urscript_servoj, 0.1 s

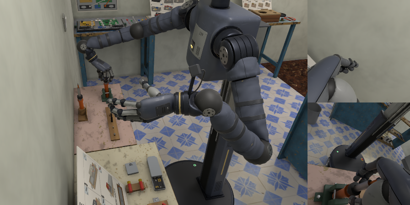R joints 56 40 -60 50 86 -110 -148, 498 -376 136, 0 2 -100, -91 41 0, 29, tips 15 25 124, 23 69 125, 6 69 126, -10 40 66, -21 39 59. L joints -8 36 40 134 74 -59 82, 459 333 494, 55 -83 -5, -82 -55 16, 96, tips 15 12 123, 21 -106 124, 4 -106 125, -13 -107 122, -28 -104 102. Torso joints 841. Base. Camera 532 914 873, -20 -79 -58, -97 23 3
servoj([0.9746, 0.6898, -1.0437, 0.8716, 1.4948, -1.9271, -2.5881]) # right
rq_move(177) # right
set_thumb([0.015, 0.025, 0.124]) # right
set_index([0.023, 0.069, 0.125]) # right
set_middle([0.006, 0.069, 0.126]) # right
set_ring([-0.010, 0.040, 0.066]) # right
set_little([-0.021, 0.039, 0.059]) # right
servoj([-0.1394, 0.6273, 0.7062, 2.3358, 1.2886, -1.0217, 1.4331]) # left
rq_move(0) # left
set_thumb([0.015, 0.012, 0.123]) # left
set_index([0.021, -0.106, 0.124]) # left
set_middle([0.004, -0.106, 0.125]) # left
set_ring([-0.013, -0.107, 0.122]) # left
set_little([-0.028, -0.104, 0.102]) # left
set_torso([0.841])
set_base([0.000, 0.000, 0.0000])

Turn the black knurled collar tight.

servoj([1.0281, 0.6785, -1.1743, 0.8798, 1.4851, -1.9326, -2.7181]) # right
set_thumb([0.015, 0.024, 0.124]) # right
set_index([0.024, 0.069, 0.125]) # right
set_middle([0.006, 0.068, 0.126]) # right
servoj([-0.1401, 0.6264, 0.7056, 2.3362, 1.2887, -1.0212, 1.4320]) # left
set_base([0.000, 0.000, 0.0003])
